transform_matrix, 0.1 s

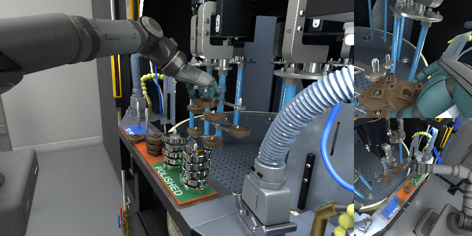R 598 -61 1037, 43 32 -85, 58 -81 -1, 32, tips 13 8 105, 13 67 105, 6 38 53. Base. Camera 283 -549 1163, 41 86 -29, 90 -43 1
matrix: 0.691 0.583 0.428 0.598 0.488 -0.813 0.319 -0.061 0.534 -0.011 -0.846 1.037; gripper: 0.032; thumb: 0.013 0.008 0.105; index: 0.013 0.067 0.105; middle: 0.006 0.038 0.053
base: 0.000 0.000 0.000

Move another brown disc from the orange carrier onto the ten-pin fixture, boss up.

matrix: 0.569 0.733 0.372 0.651 0.617 -0.680 0.396 -0.102 0.543 0.005 -0.840 1.053; gripper: 0.017; thumb: 0.016 0.029 0.101; index: 0.015 0.047 0.101
